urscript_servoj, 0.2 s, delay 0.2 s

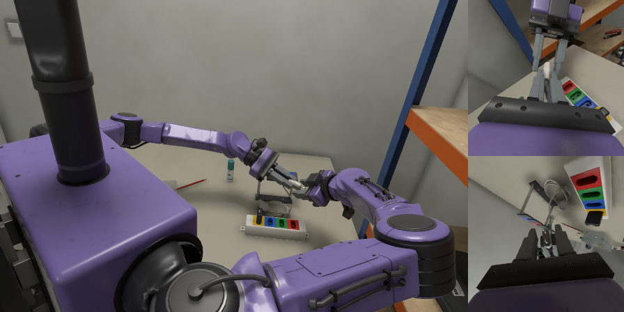R joints 98 30 63 76 -12 -37 -98, 635 -12 936, 23 79 -57, -87 -10 -49, 36. L joints 71 41 97 83 128 35 -108, 625 25 945, 31 -88 -35, -86 -11 -49, 13. Torso joints 728. Base. Camera -55 -405 1468, 62 62 -49, 73 -68 6
servoj([1.7035, 0.5222, 1.1053, 1.3242, -0.2039, -0.6386, -1.7181]) # right
rq_move(157) # right
servoj([1.2356, 0.7076, 1.6915, 1.4545, 2.2424, 0.6037, -1.8911]) # left
rq_move(220) # left
set_torso([0.728])
set_base([0.000, 0.000, 0.0000])

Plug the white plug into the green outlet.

servoj([1.7752, 0.6387, 1.0818, 1.4224, -0.2095, -0.6776, -1.7018]) # right
rq_move(59) # right
servoj([1.2522, 0.7083, 1.6739, 1.4607, 2.2261, 0.6010, -1.8756]) # left
rq_move(255) # left
set_base([0.000, 0.000, 0.0002])
